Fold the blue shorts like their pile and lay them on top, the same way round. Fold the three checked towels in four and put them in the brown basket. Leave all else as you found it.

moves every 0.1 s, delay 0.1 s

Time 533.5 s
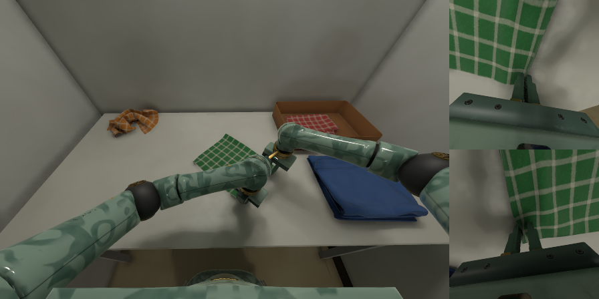C548 R550637342492600504424492565015e604565291 L519638308499600507576505436004e450590287 E500549

R498502501
R498503501500499500496
R499503502
R499503501500500500497
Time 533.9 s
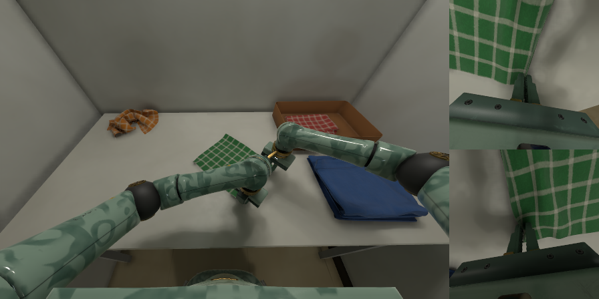C548 R549637342492600504424491564009e604565292 L519638308499600507576505436004e450590287 E500549

R499503501
R499503501
R499503501
R499504501
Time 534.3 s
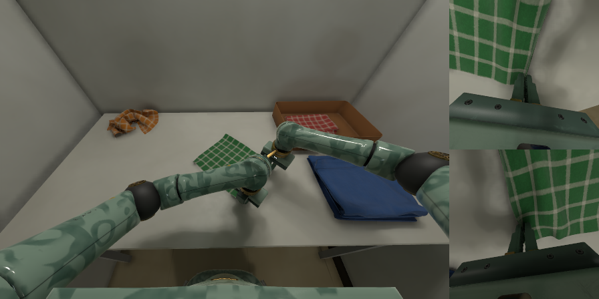C548 R548637343492600504424491564006e603565292 L519638308499600507576505436004e450590287 E500549

R499503501499500500490
R500503500
R501505500500500499500
hold
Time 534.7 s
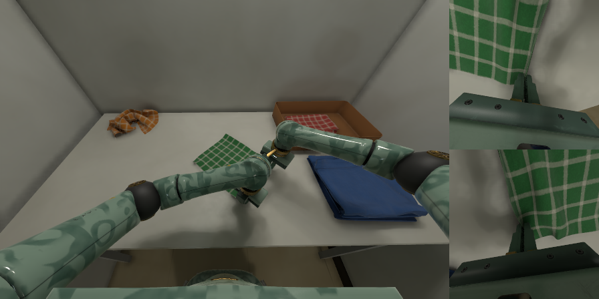C548 R548636343491600504424491564004e603565292 L519638308499600507576505436004e450590287 E500549

R501504499
hold
R501504500
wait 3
R501501500 L499499501
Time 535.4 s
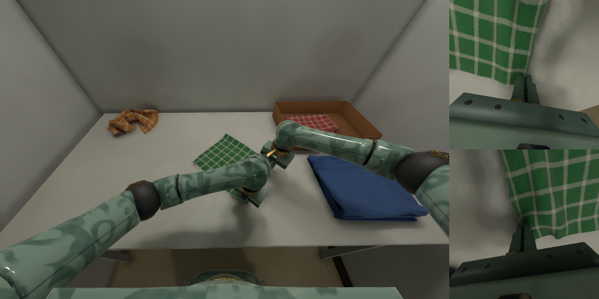C548 R548636343492600505424491564004e603565292 L519638308499600507576505436004e450590287 E500549

R501498500 L498495501500501501500
R500495499 L498491501
R500493499499501499500 L499489501499500500495
R500492500 L498488502
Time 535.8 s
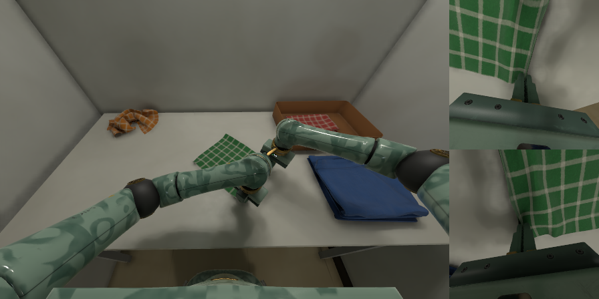C548 R548634343492600504424491565002e603564292 L518636308498600507576506435003e449589288 E500549

R498489501499500500500 L497487503500500500500
R496488502 L496486503
R495488503499500500500 L496486503
R495490504499500500500 L495488504
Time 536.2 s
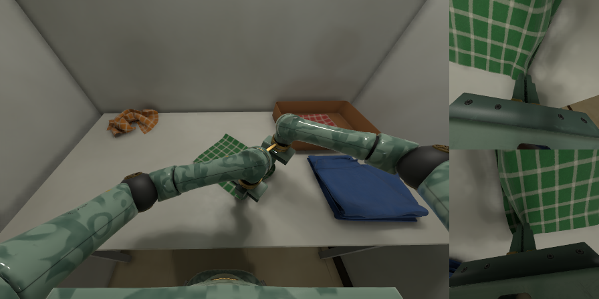C548 R547630344492600503424492565002e603562293 L517630309498600506576505435003e448586290 E500549

R496491504 L495490504
R496493504499500500500 L495491504
R496494503 L496492503
R497496502 L497496501
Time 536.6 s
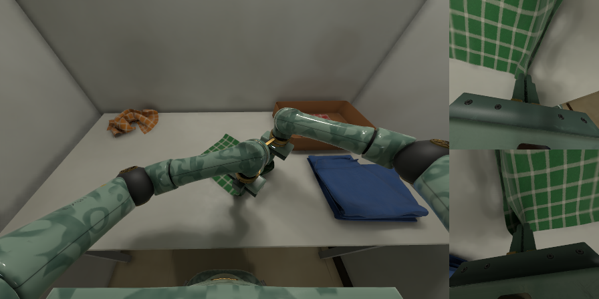C548 R545626346492600501424493565002e601560295 L515626311498600506576505435003e446583293 E500549

hold
hold
L500499500
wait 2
R502502498 L502503498
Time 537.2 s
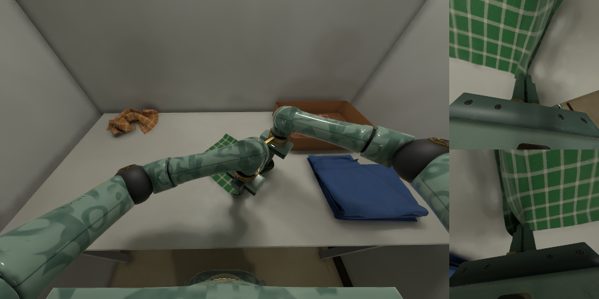C548 R544626346492600501424493565002e600559296 L514625311498600506576505435003e446582293 E500549

R503505497 L504506496
R504507496501500500500 L505509495
R504508496502500500500 L505510495e505509493
R504509495502500500500 L505511495e506510492
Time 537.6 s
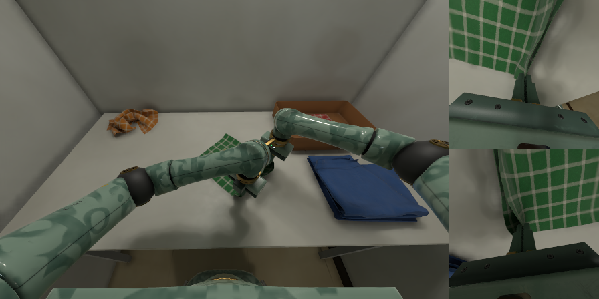C548 R546628345492600502424493565002e601560295 L516627310498600506576505435003e447583292 E500549

R504510495 L505512495
R504510496501500500500 L504512495
R503509497 L503511496
R503509497501500501500 L503510497
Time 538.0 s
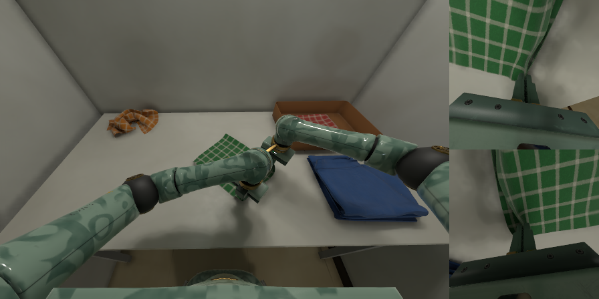C548 R547632343492600504424492565002e603563293 L518633308498600506576505435003e449587289 E500549

R502507497502500501500 L503508498
R501503498
R501501499500500500500 L500501499
hold
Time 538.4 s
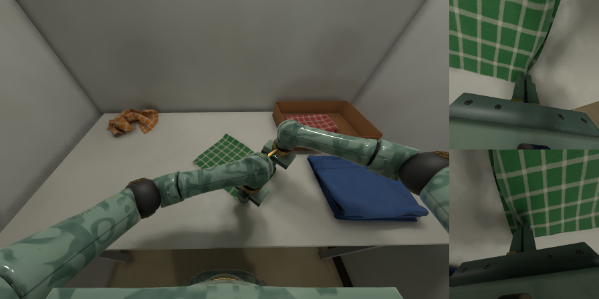C548 R548634343492599506424490565002e604564291 L519636308498600506576506435003e450589288 E500549

R500501500
R500501499500500500516
R503501497
R505500495500500501520
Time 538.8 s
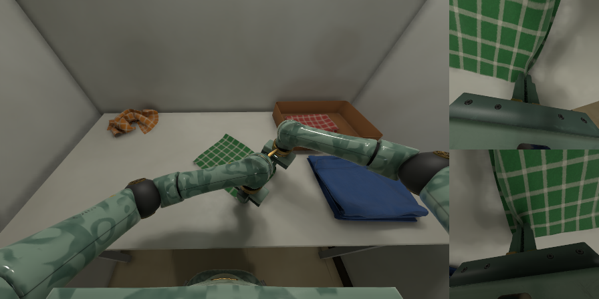C548 R548635343491599506424490565016e604564291 L519636308498600506576505435003e450589288 E500549

R506498495
R506496496500498500500
R506492498500495500500
R505489499500492500504
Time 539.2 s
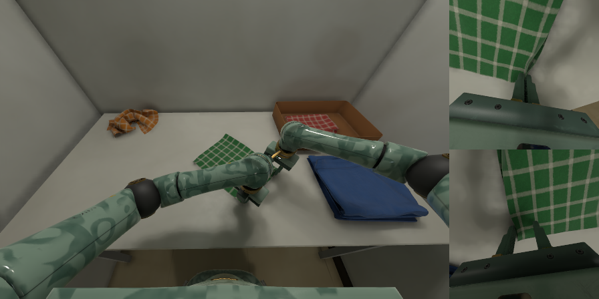C548 R551634341491599506424489564036e607564289 L519636308498600506576505435003e450589288 E500549

R505488500500490500500
R505490500500488500500
R504493501500485500500
R504496502500483500500
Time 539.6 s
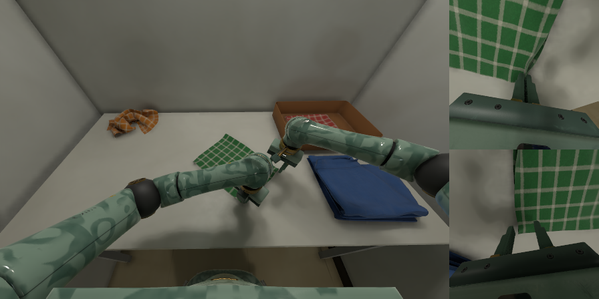C548 R553630341490599504415489552040e609562289 L519636308498600506576505435003e450589288 E500549

R504498503500483500500
R503498503500483500500
R502498504500485500500
R502499504500486500500
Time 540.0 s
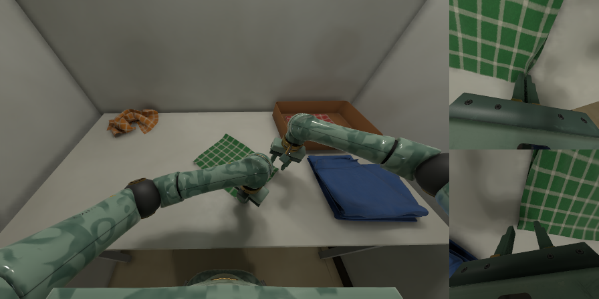C548 R555629342489599501405489529040e609562289 L519636308498600506576505435003e450589288 E500549

R502500504500488500500
R502500503500490500500
R501499502500494500500
hold
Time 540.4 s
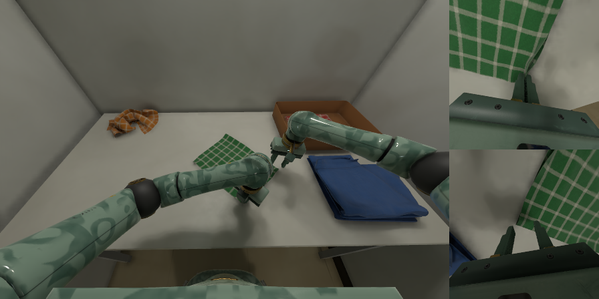C548 R556629344489599499401489512040e607562290 L519636308498600506576505435003e450589288 E500549

hold
hold
R503504500501500501500
R505509500
R505511500
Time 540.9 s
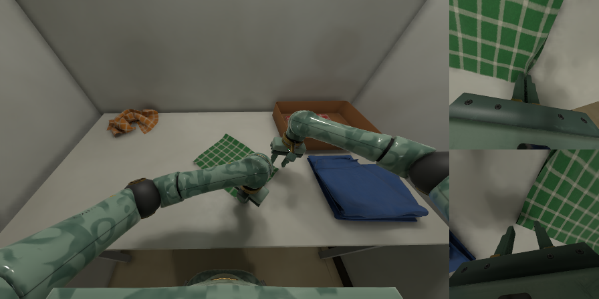C548 R556629344489599499401489510040e608563289 L519636308498600506576505435003e450589288 E500549

R503511500500500501500
R501511500
R500511499
R500507499
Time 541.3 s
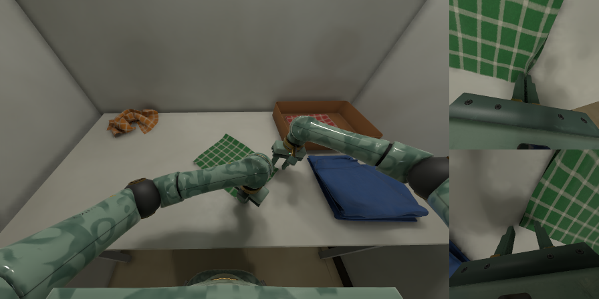C548 R558634344487599499401487510040e607565288 L519636308498600506576505435003e450589288 E500549

hold
hold
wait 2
R499501500
R499502500
